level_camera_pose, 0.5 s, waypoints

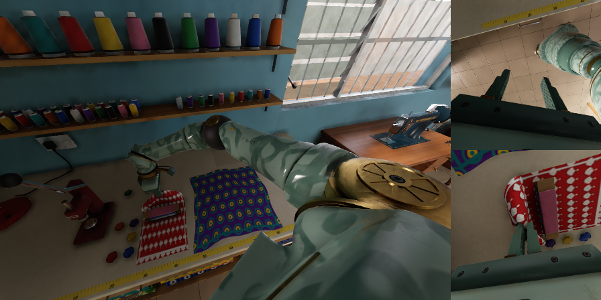R -279 544 370, -1 100 0, 26 0 -97, 7. L -373 369 -49, 1 100 0, 98 -1 -18, 59. Base. Head -45 40. Camera 785, 0 64 77, 100 0 0
R430636343499600500526500403007 L407592238501600500598499482059 B500500500 E500500

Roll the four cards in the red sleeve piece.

R430636342500600500525500403005
